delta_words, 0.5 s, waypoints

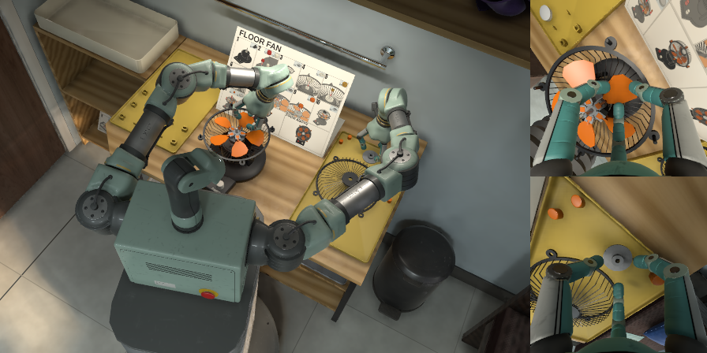R 427 1337 985, 0 100 0, 94 0 -34, 50, tips 0 -33 147, 29 16 146, -28 16 147. L 2 1235 1017, -34 93 17, 54 4 84, 33, tips 0 26 147, 21 -11 147, -21 -12 147. Base. Camera 2167, 4 84 54, 100 -5 0

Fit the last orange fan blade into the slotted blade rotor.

R right 0 open 1t500499500i500500500m499500500 L right 12 near 8 cw 14 close 15t500487495i484508492m515508493
